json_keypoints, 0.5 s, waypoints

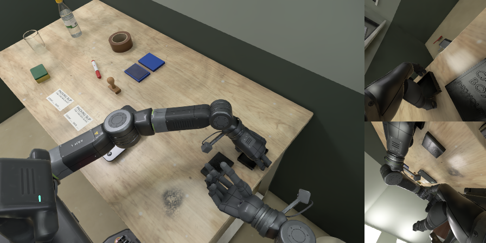R 443 -183 233, 0 84 54, 0 54 -84, 57, tips 17 -4 125, 21 95 125, 5 43 114, -11 45 115, -20 38 94. L 630 -184 15, 25 0 -97, -2 100 -1, 83, tips 15 2 125, 23 -97 125, 6 -95 125, -10 -40 66, -22 -39 60. Camera 242 -351 799, 36 47 -81, 69 -71 -11
{"right": {"points": [443.1, -284.4, 167.9, 443.1, -204.4, 265.3, 442.8, -162.5, 200.2], "thumb": [17.2, -3.7, 124.6], "index": [21.0, 94.7, 125.3], "middle": [4.7, 42.7, 113.9], "ring": [-11.1, 45.2, 114.5], "little": [-20.2, 38.2, 94.0]}, "left": {"points": [600.6, -183.5, 131.5, 629.4, -132.3, 14.9, 631.5, -235.1, 15.6], "thumb": [15.3, 1.5, 124.8], "index": [23.3, -97.2, 125.3], "middle": [5.8, -95.4, 125.3], "ring": [-9.7, -40.1, 66.0], "little": [-21.5, -39.3, 59.6]}}

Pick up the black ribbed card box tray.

{"right": {"points": [443.3, -284.1, 168.5, 443.1, -204.0, 265.7, 442.9, -162.4, 201.0], "thumb": [17.3, -3.6, 124.6], "index": [21.1, 94.7, 126.0], "middle": [4.8, 42.4, 113.8], "ring": [-11.2, 45.4, 115.0], "little": [-19.7, 38.9, 94.2]}, "left": {"points": [600.7, -184.5, 133.4, 629.7, -139.3, 17.4, 631.5, -227.4, 17.0], "thumb": [15.3, -4.3, 124.8], "index": [23.9, -87.1, 125.3], "middle": [6.4, -85.8, 125.3], "ring": [-9.7, -40.1, 66.1], "little": [-20.5, -39.4, 59.6]}}
